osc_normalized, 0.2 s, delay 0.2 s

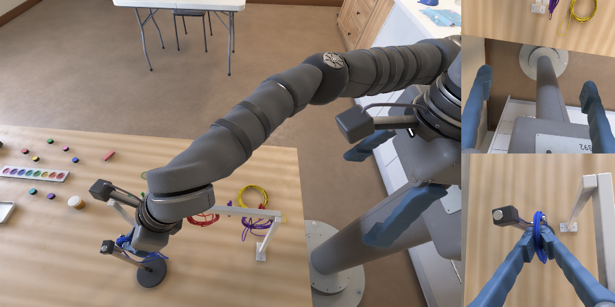R 720 199 237, 53 15 -83, 13 -99 -9, 0. L 319 119 406, 0 0 -100, 0 -100 0, 124. Camera 506 287 707, 7 -58 -81, -99 -12 0

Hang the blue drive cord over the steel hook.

[-0.007, 0.007, -0.022, -0.037, 0.014, 0.000, 0.74, 0.000, 0.000, 0.000, 0.000, 0.000, 0.000, -0.35]
